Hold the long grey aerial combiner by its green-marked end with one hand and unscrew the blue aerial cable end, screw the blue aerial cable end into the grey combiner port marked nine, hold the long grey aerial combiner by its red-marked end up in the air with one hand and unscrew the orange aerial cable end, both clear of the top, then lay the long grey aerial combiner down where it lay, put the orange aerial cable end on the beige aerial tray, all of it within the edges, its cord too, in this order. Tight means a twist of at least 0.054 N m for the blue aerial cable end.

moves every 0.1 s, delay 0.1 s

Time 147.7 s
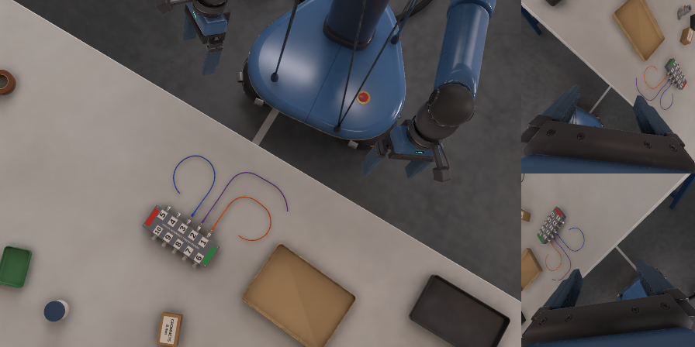C582 R468787357477588460457528586094e524748447 L567787293470588463405468502094e610752388

hold
B502499499
B507498496
B513495492
B519493488
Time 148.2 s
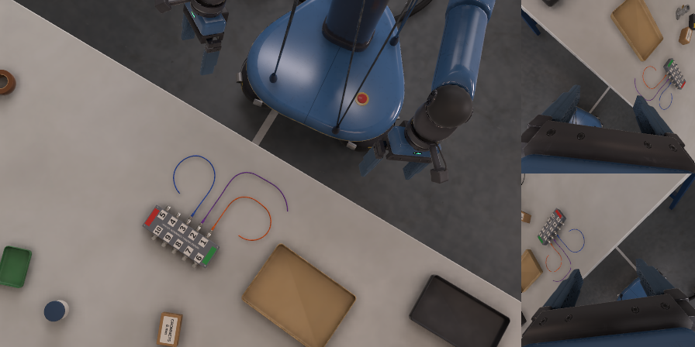C582 R467786357476588460458528586094e523748446 L565786292469588464405468503094e609752387

B525491484
B530489481
B533487479
B536486477
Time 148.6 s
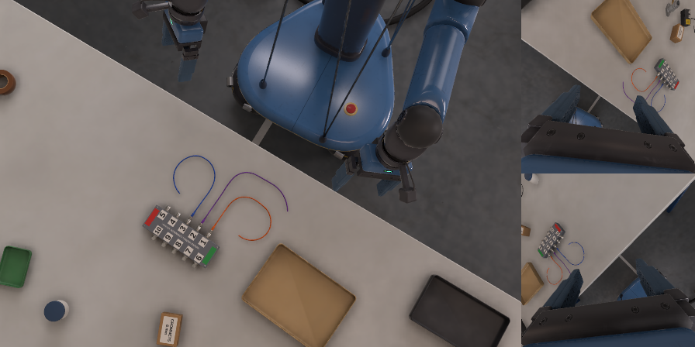C582 R456787353474588461461528588094e517748440 L551787284468588465405468507094e599752377

B538485475
B539485474
B539485475
B538485476
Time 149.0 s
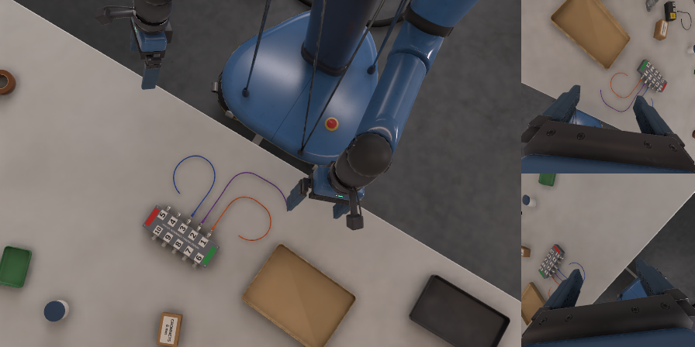C582 R438787350472588463468528591094e505748432 L528787273465588468406468514094e583752362

B535486478
B532488480
B527490482
B522492485
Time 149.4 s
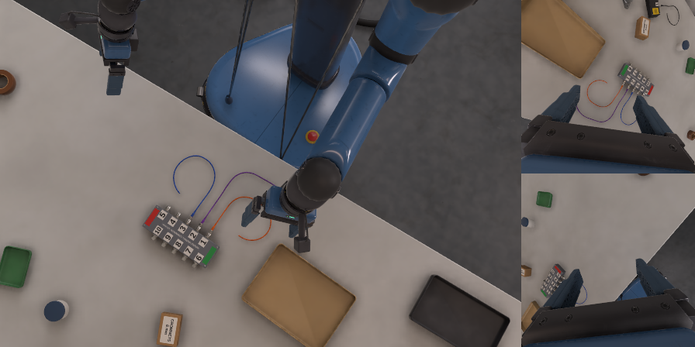C582 R419787347469589465475528593094e494748424 L503787264463588471408469521094e566752350

B516494489
B511496494
hold
hold
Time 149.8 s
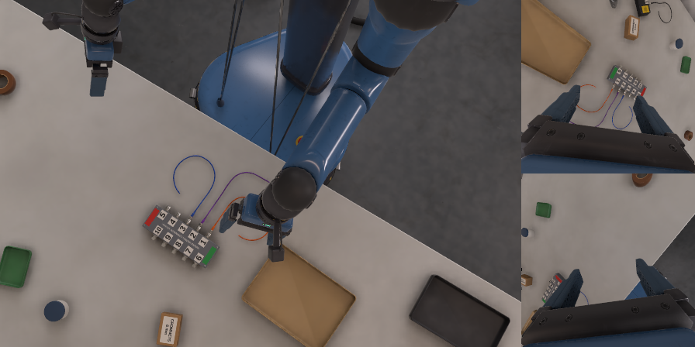C582 R412787346468589466478528594094e488748421 L494787261462588472408469524094e558752344

hold
hold
hold
hold
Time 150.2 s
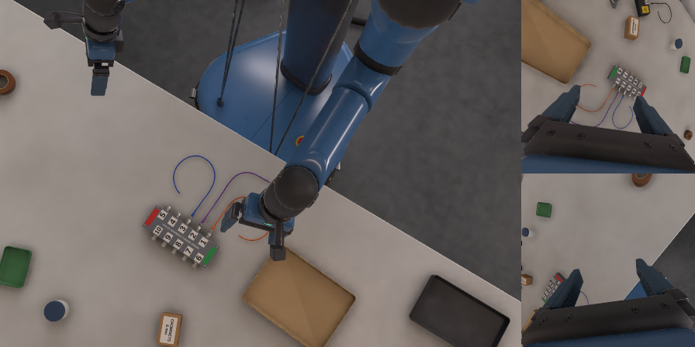C582 R413786347468588466478528593094e488748421 L494787261462588471408468524094e558752344

L498500496502495501500
L497500493504489503484
L496500488507480506500
L494500483510472508500
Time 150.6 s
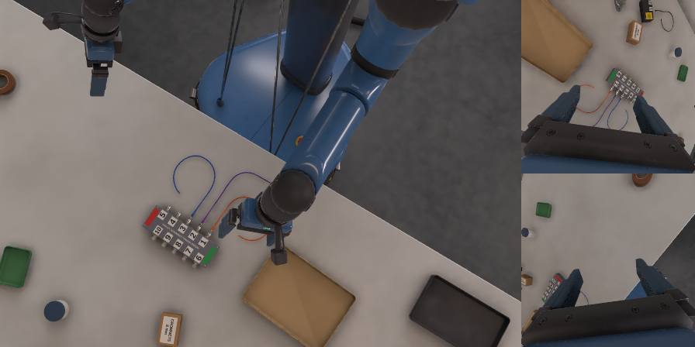C582 R412787346468588466478528593094e488748421 L493787259463588471407466515094e557752343

L493501480512465510500
L492503479514460511500
L493505480516458511500
L495506482516458510500
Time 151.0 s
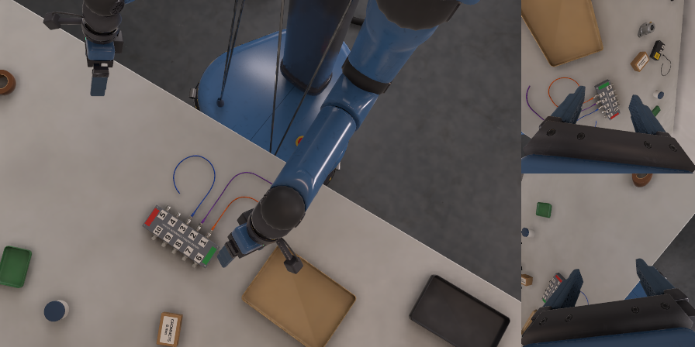C582 R413787346468588466478528593094e488748421 L490788250466589468424454454078e553753336

L497507485516457510500
L498508488515457509500
L499509490515457508500
L498510492515457508500
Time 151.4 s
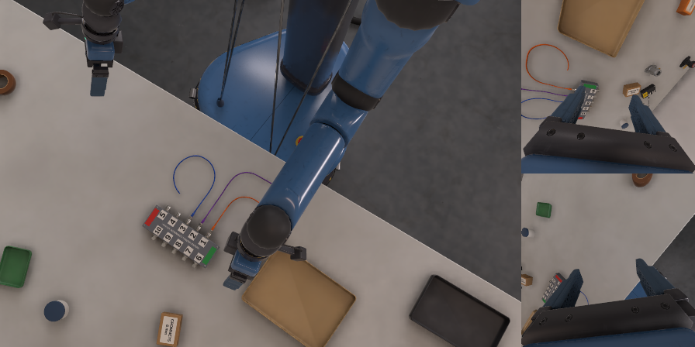C582 R413787346468588466478528593094e488748421 L488791243474592470478464409078e547752328

L498512495514457507500
L499512497514457506500
L499512498514456506500
L498512500513455505500
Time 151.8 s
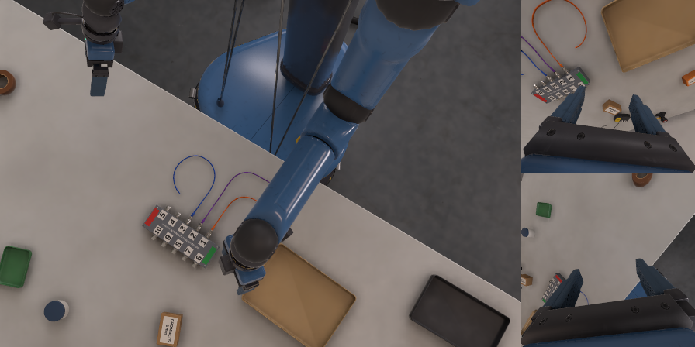C582 R413787346468588466478528593094e488748421 L488796241481595475536483408078e543751322

L497512502512455503500
L495511503511455503500
L494510504510455503500
L493509505509455502500
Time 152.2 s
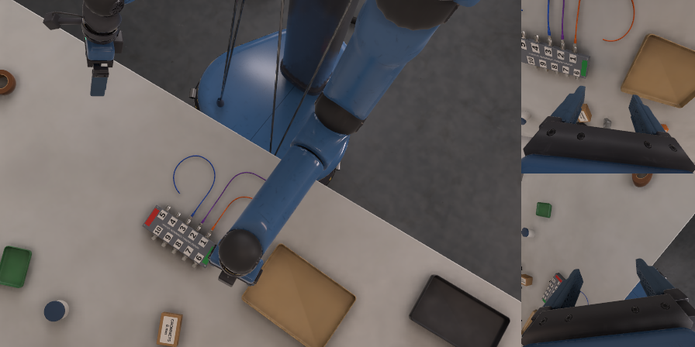C582 R413787346468588466478528593094e488748421 L486802242491598484592502460078e539750316

L490507506508455501500
L488506508508455501500
L484505508507454501500
L482504509506455500500
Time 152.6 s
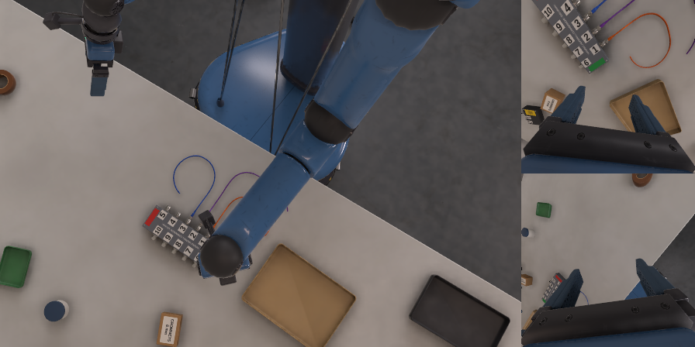C582 R413787346468588466478528593094e488748421 L481806245497600493595505530078e534748312

L482502508505459500500
L483500507504465500500
L487500506502476500500
L492499504501485500500
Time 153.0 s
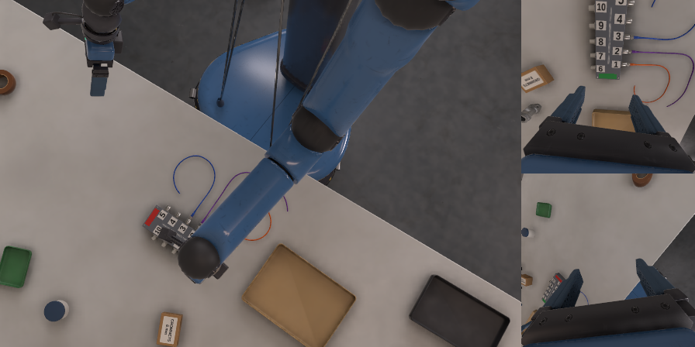C582 R412787346468588466478528593094e488748421 L474807248500600499567501575078e528746308

L497499501501493501500
L499499500
L500500500500500500500
hold
L500501500
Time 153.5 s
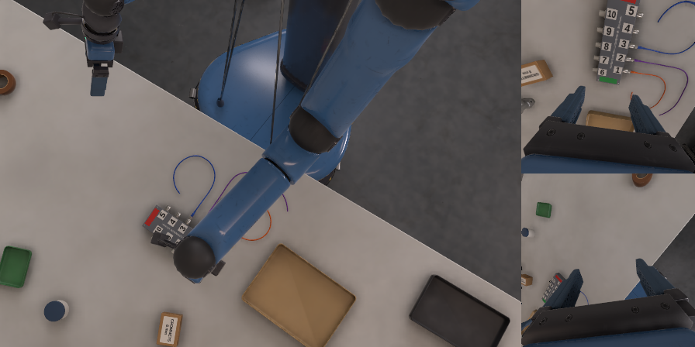C582 R413787346468588466478528593094e488748421 L472806249500600500556500583078e527745307

L500505500
L500511500
L499520500
L499528500
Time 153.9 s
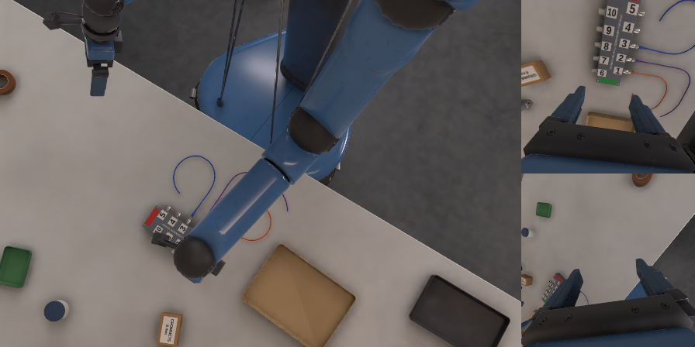C582 R413787346468588466478528593094e488748421 L472809249500600500556500583078e526745307

L500531500
L500530500
L500526500
L500520500
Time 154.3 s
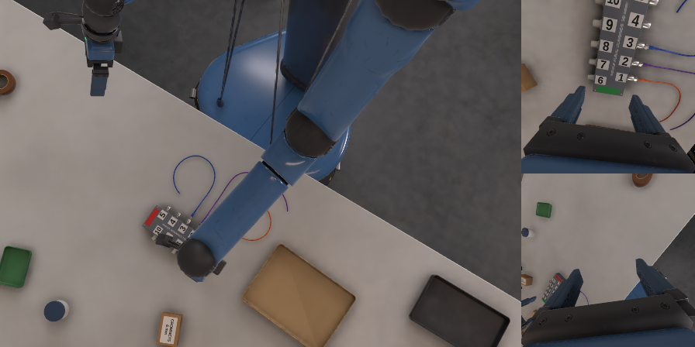C582 R413787346468588466478528593094e488748421 L472823249500600500556500583078e525744305

L501515501
L501510501
L500506500
L500504499
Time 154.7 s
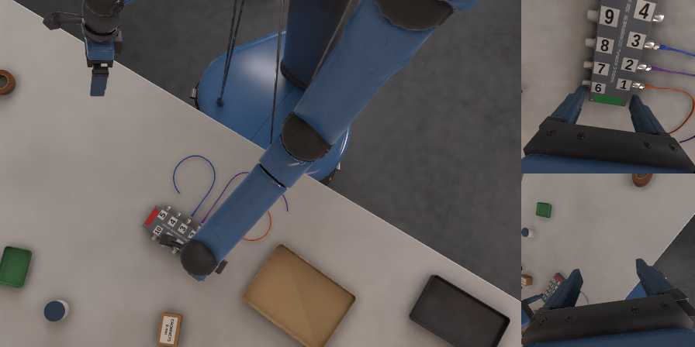C582 R413787346468588466478528593094e488748421 L472830249500600500556500583078e523743304

hold
hold
L500500501
hold
hold
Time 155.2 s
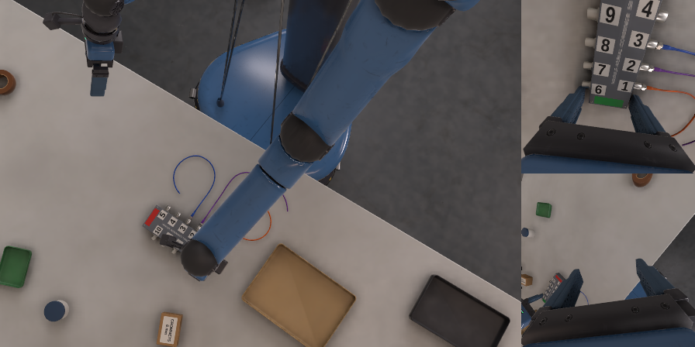C582 R413787346468588466478528593094e488748421 L472831249500600500556500583078e523742303

hold
L500500500500500500460
L500500500500500500460
L500499500500500500460
L500499500500500500460
L500500500500500500490
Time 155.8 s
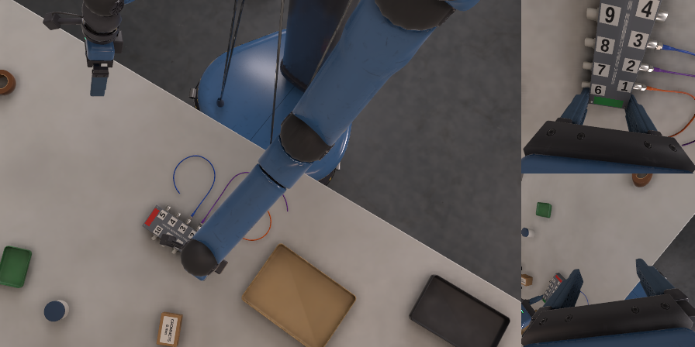C582 R413787346468588466478528593094e488748421 L472831249500600500556500583060e523742303

L500499500500500500490
L500498500499500499490
L500495500498500498500
L499490501495500496500
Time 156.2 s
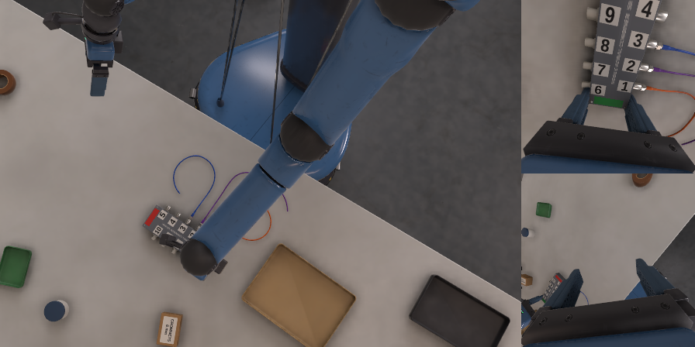C582 R413787346468588466478528593094e488748421 L472831249501600499556500583060e522742303

L498483502491501493500
L497477502487502491500
L496473504482503491500
L494470505479504493500
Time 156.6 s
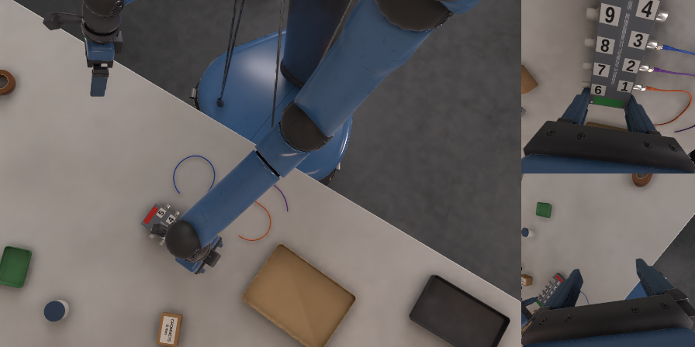C582 R413787346468588466478528593094e488748421 L471824249510599486557506582060e523744308

L493470506477504494500
L492472507476506497500
L492475508477508499500
L492479508478510501500
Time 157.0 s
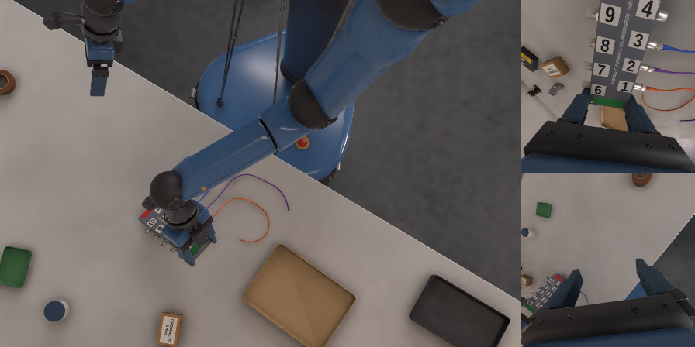C582 R412787346468588466478528593094e488748421 L467810253516584448565531569060e527748319

L492481509478511503500
L494483509479512504500
L495484508480513505500
L495484508483513505500
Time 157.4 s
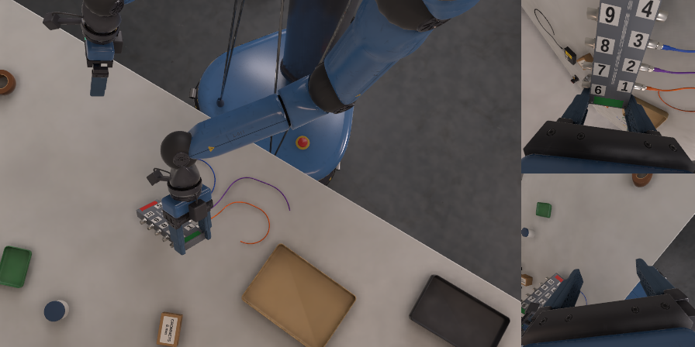C582 R412787346468588466478528593094e488748421 L464802256504565424572550547060e536751328

L495481509485512505500
L495476507488510504500
R501500499499501499500 L495472505491508502500
R503500497497505496460 L495470502493505503500
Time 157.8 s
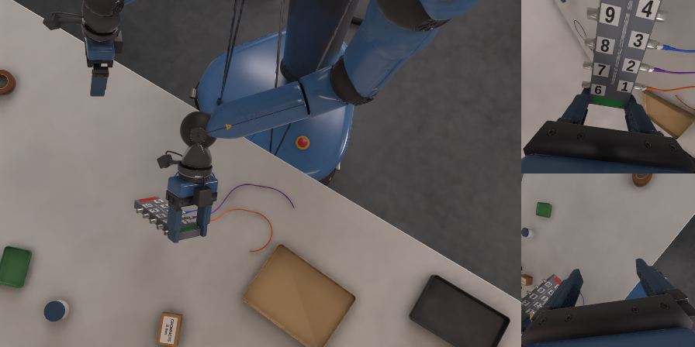C582 R413787346468588466478528593094e488748421 L462792259484544412575564518060e547752332

R504500493494510492460 L494471498496503506500
R507500488490516487460 L492473493498503510500
R510500482487522481500 L491477488501502513500
R511498477485527476500 L490481485503502515500
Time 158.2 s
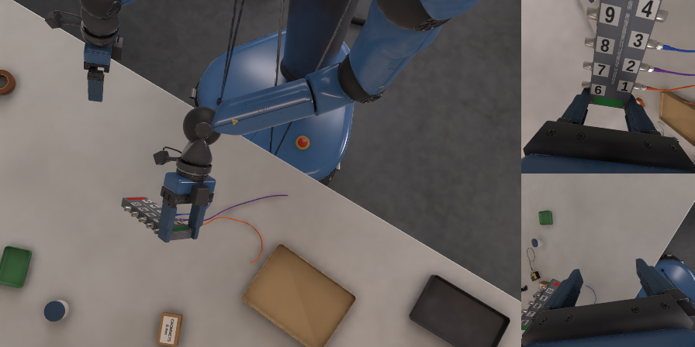C582 R415787342475589461502541591090e487748420 L459780258474537411568572510060e550753333

R511494474484530472460 L489484484504501517500
R509491472484532469468 L490487485506501518500
R507487470485532468500 L490489487507501519500
R505484471486531467500 L490491489508500519500
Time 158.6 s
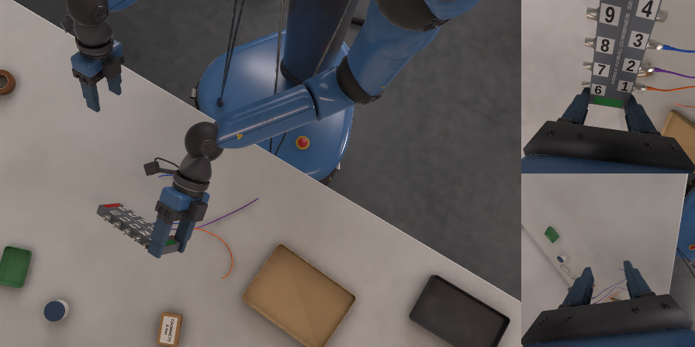C582 R419785331490586449554547570054e482750415 L455774251465536414550585514060e549753333

R503480471487530465500 L491492490510499519500
R501478471488530464500 L491494492511499519500
R498475471490529463500 L490496493512499519500
R496473472491527461500 L489498495514499518500
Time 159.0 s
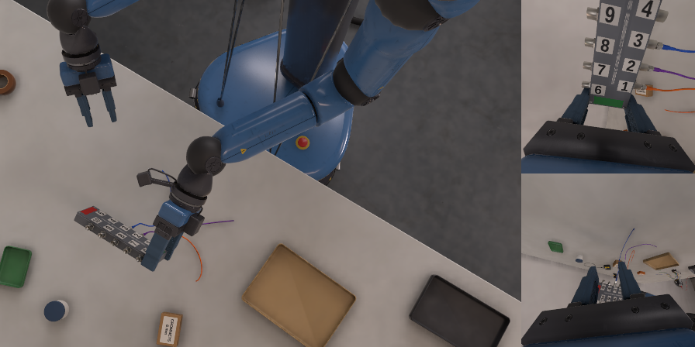C582 R420775316507573432598509520036e475752408 L450771246454536419521593530060e548752332

R494471473492526460500 L488499497515499518500
R492470475494524459500 L487499499516498519500
R490468477496522458500 L486500501518498519500
R489469480497521457500 L485501503520498519500
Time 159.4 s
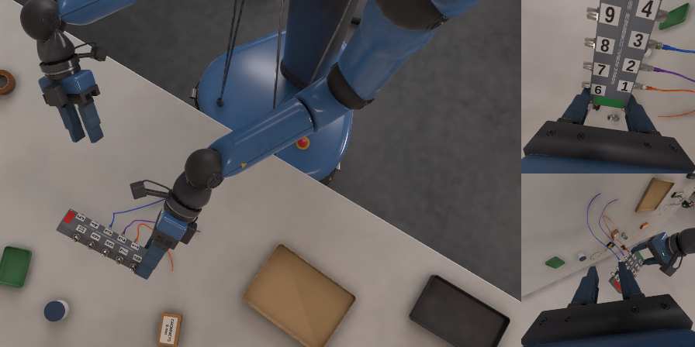C582 R417762304520557420585449484036e466753400 L444771245445540427494585552060e545752330

R489470482498519456500 L484501505520498518500
R487470484500518455500 L483500508521499518500
R486472486502516455500 L481499510523499518500
R489480490502511466500 L485497508518499514500
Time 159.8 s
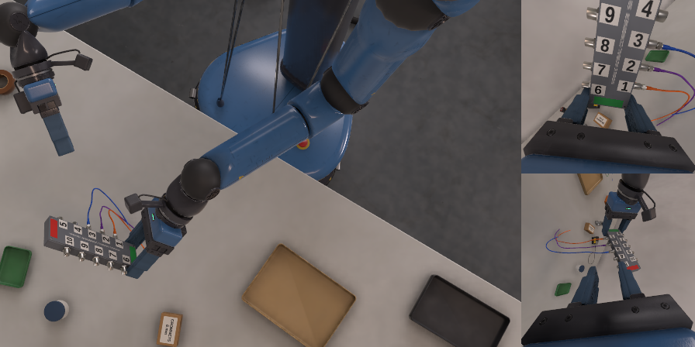C582 R412749296528540413526409467036e457752393 L436772247435545439471559575060e542752327

R495490495501505484500 L493498505508500507500
hold
hold
hold
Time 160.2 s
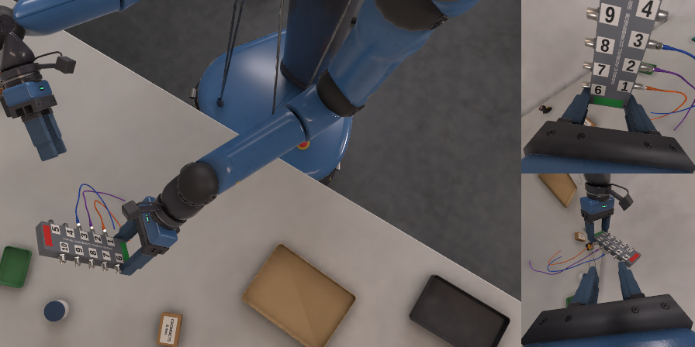C582 R409745294531534411502406465036e453751391 L433772249431546445466547581060e540752326

L501498500
L500498500500500501500
R500500501 L500499500
hold
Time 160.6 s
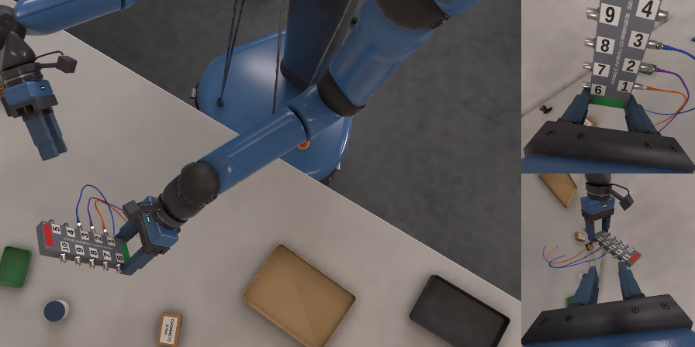C582 R410745294531534411503406465036e453751391 L433771249431546445466547581060e540752326

hold
hold
R494491496502505480500 L491496507511500508500
R487483492505510460500 L481493514522500516500
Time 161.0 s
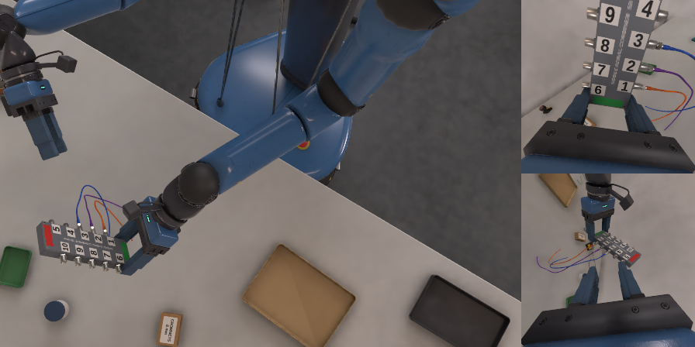C582 R409744294531533411498407464036e453751391 L433772249430546446465544583060e540752326

R483482492507510455500 L478489516525501517500
R484486493508509456500 L479488517524502516500
R487489495508507463500 L482486516521502514500
R491492497506505471500 L487486513516502511500
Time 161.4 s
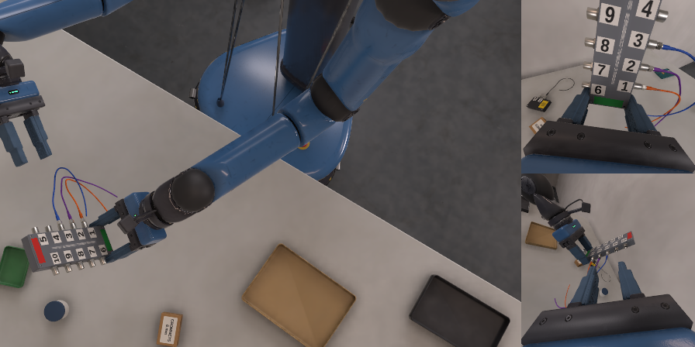C582 R402737291536521409436434460036e446749387 L423767256418544464460502592060e537751324

R495495498504503479500 L492489510511502508500
R497497499503502487500 L495493507507501505500
L498496503
R500499500500500499500 L499498501
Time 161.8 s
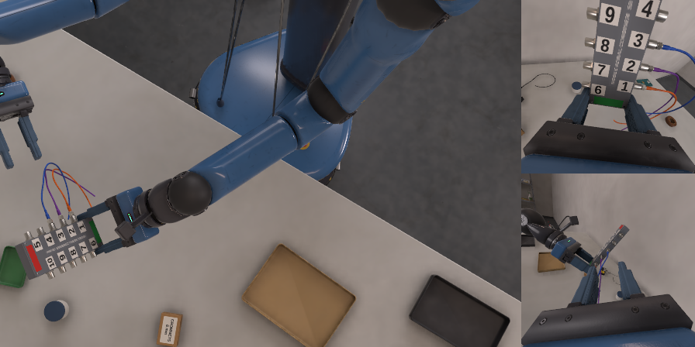C582 R400736290537516409419457460036e443748385 L420763260413541472463484591060e535751322

R500500500500500500500
hold
hold
R501499501
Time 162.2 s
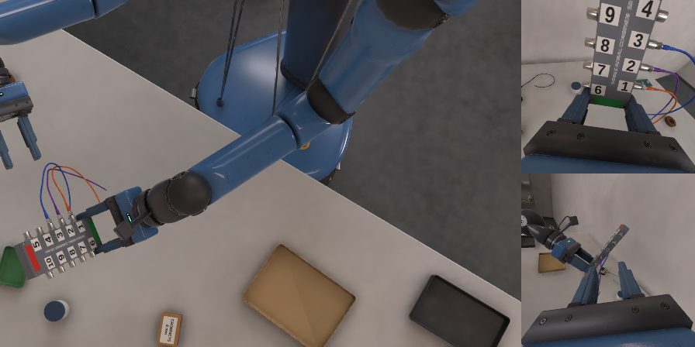C582 R400736290537516409419458460036e442748385 L419763260413541472463484591060e535750322

R501498501 L501498501
hold
L501498501
hold
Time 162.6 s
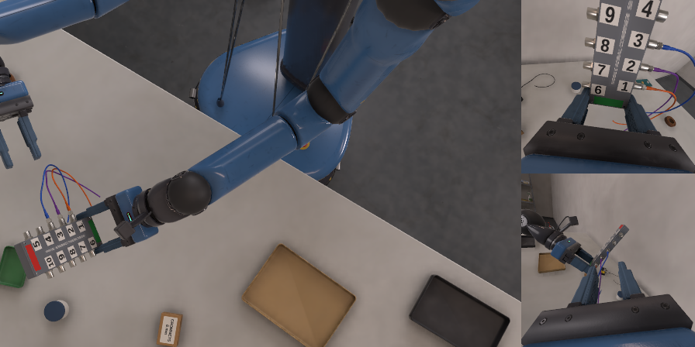C582 R400735290537516409419457460036e443748385 L420763260413541472463484591060e535750322

L501499500
hold
hold
hold
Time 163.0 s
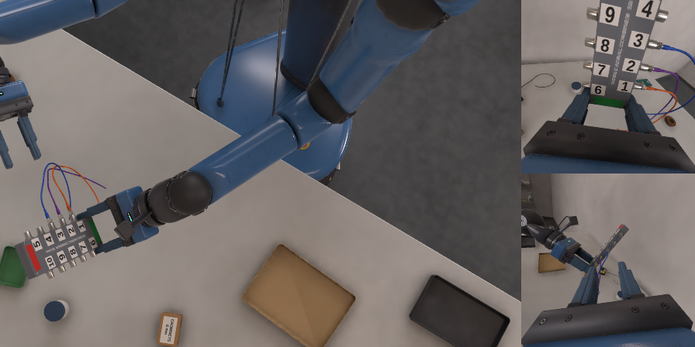C582 R400735290537516409419457460036e443748385 L420763260413541472463484591060e535751322

hold
hold
hold
hold
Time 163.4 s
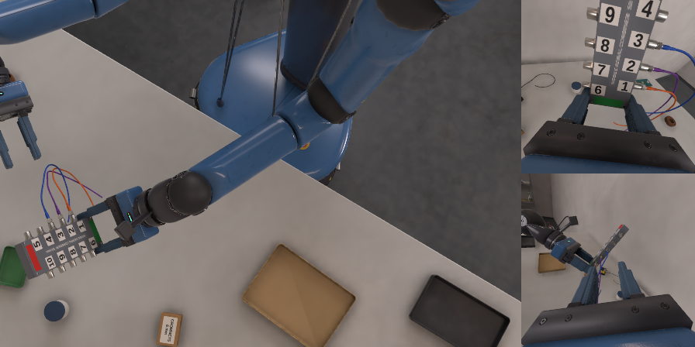C582 R400735290537516409419457460036e443748385 L420763260413541472463484591060e535751322

hold
hold
hold
hold
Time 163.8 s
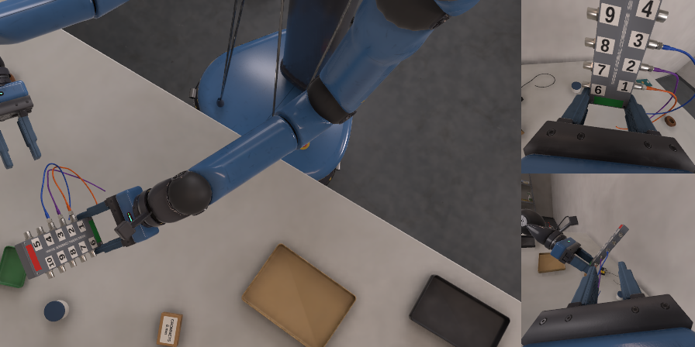C582 R400735290537516409419457460036e443748385 L420763260413541472463484591060e535751322

hold
hold
hold
hold
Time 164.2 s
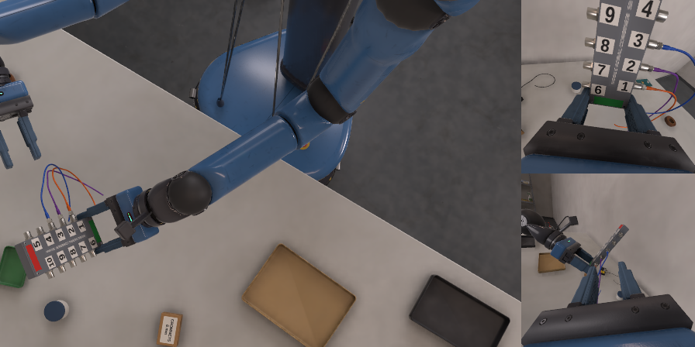C582 R400735290537516409419457460036e443748385 L420763260413541472463484591060e535751322

hold
hold
hold
hold
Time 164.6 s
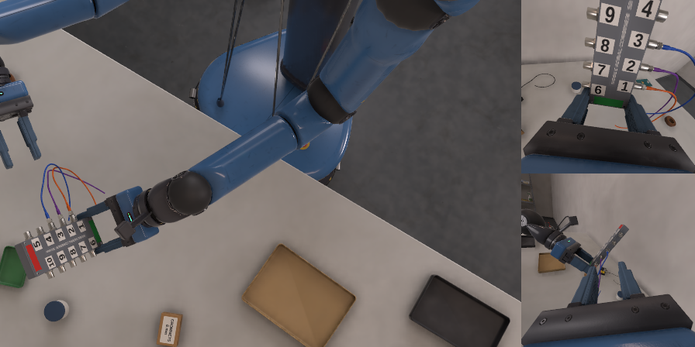C582 R400735290537516409419457460036e443748385 L420763260413541472463484591060e535751322

hold
R502500498502501495500
R504500494504502490500
R506502487506503486500
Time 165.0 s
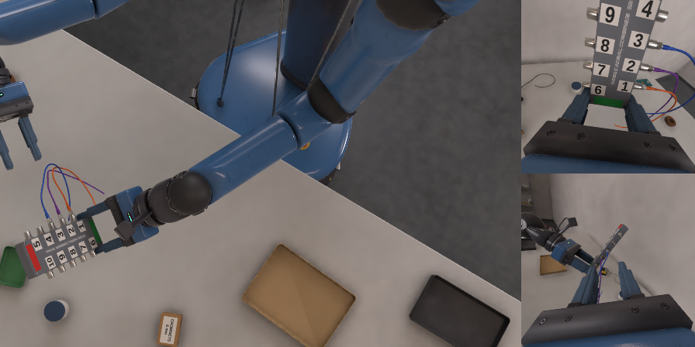C582 R400736289537516409417463460036e443748385 L420763260413541472463484591060e535751322

R508503480507503483500
R511504475506503485500
R512504471504502489484
R512504472502501494500
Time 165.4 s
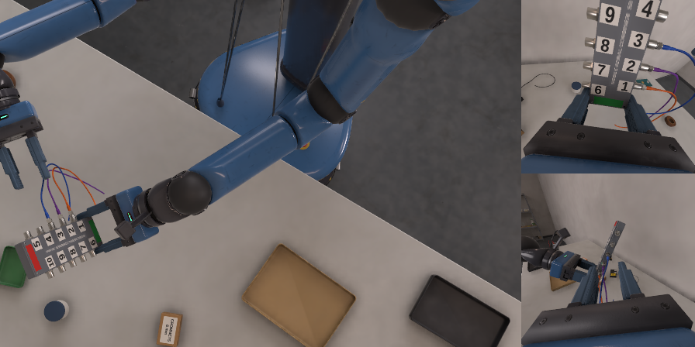C582 R404737279537516409409486461036e443747382 L420763260413541472463484591060e535751322

R511504475
R509503480
R507502485500500500493
R505502489
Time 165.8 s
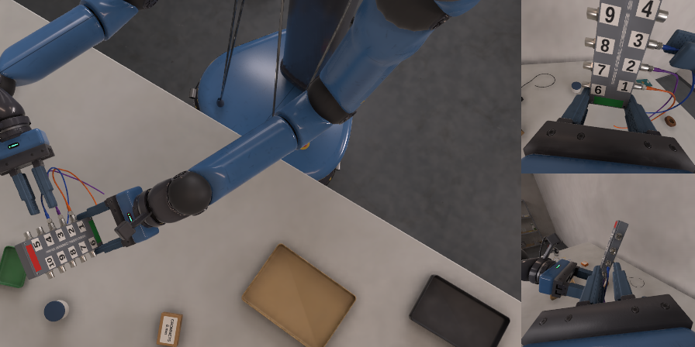C582 R408739269537516409408490461020e443746377 L420763260413541472463484591060e535751322

R504501492
R503501494
R502500496
hold
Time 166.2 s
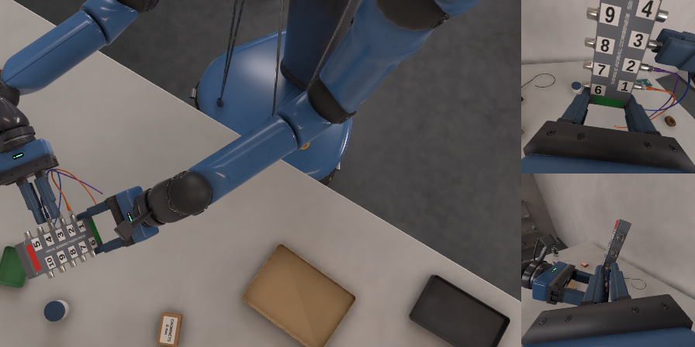C582 R410740265537516409409490461013e442745375 L420763260413541472463484591060e535751322

hold
hold
hold
hold
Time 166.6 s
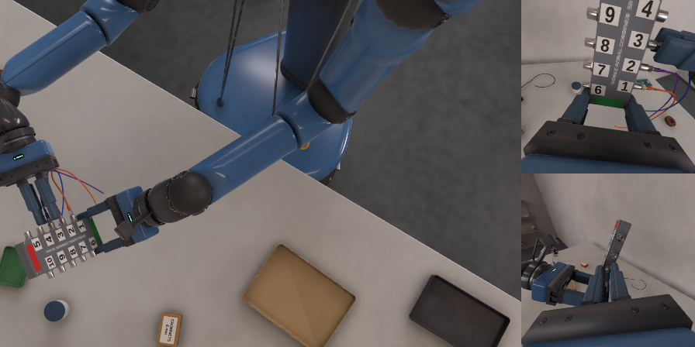C582 R410740265537516409409490461013e442745375 L420763260413541472463484591060e535751322

hold
hold
hold
R500500501507504483500
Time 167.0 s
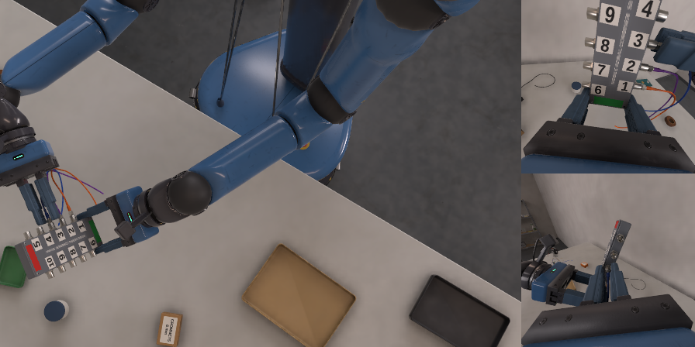C582 R410740265537516409409490461013e442745375 L420763260413541472463484591060e535751322

R500500500514507465500
R500500500516508460500
R500499500516508459500
R501499501516507459500
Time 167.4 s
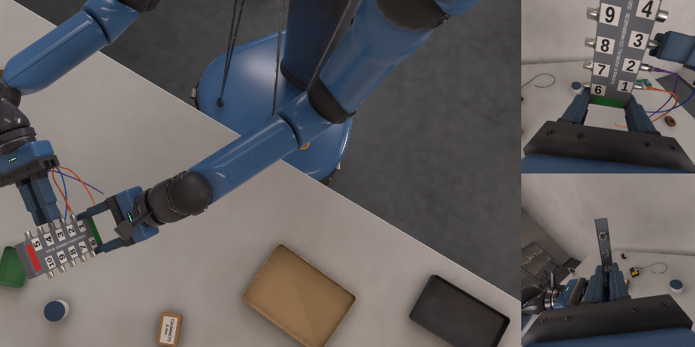C582 R410740265536517408411535471013e443745375 L420763260413541472463484591060e535751322

R501500501515506462487
R500500500510504476500
hold
hold
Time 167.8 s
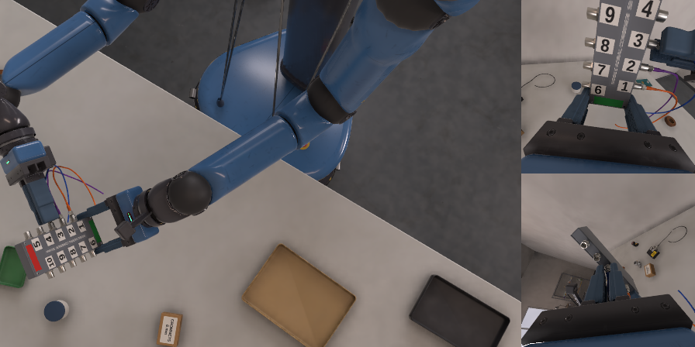C582 R410740265537517409440579490011e443745375 L420763260413541472463484591060e535751322

hold
hold
hold
hold
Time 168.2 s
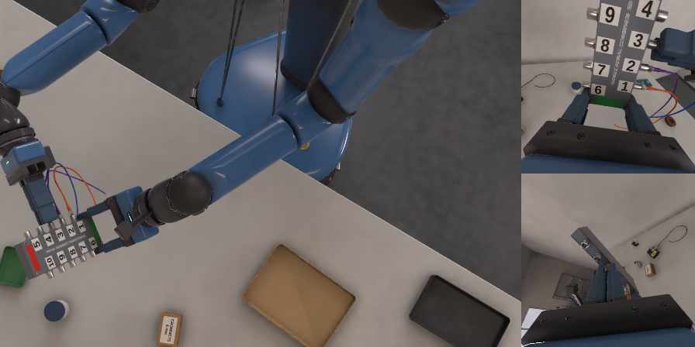C582 R410740264537517409440580491007e442745375 L420763260413541472463484591060e535751322

hold
hold
hold
hold
